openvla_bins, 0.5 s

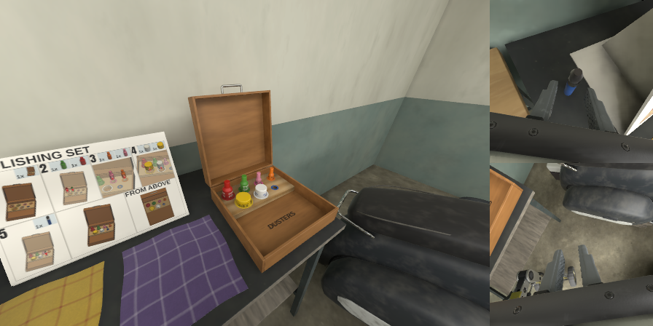R 404 103 190, 8 64 76, 97 13 -21, 22. L -658 213 409, 9 26 96, 99 7 -11, 40. Base. Head 15 30. Camera 453, 0 -86 -50

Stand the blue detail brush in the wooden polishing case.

128 128 128 128 128 128 50 129 133 147 128 128 128 92 128 128 128 128 128
